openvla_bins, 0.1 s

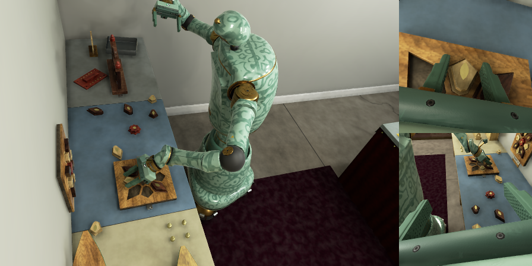R -155 -514 1494, 7 95 -31, -90 -7 -43, 110. L -301 195 1301, -84 50 21, -28 -73 62, 46. Base. Camera 1161, 14 -67 -73

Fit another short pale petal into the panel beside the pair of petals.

128 128 128 128 128 128 255 128 128 128 128 128 128 119 128 128 128
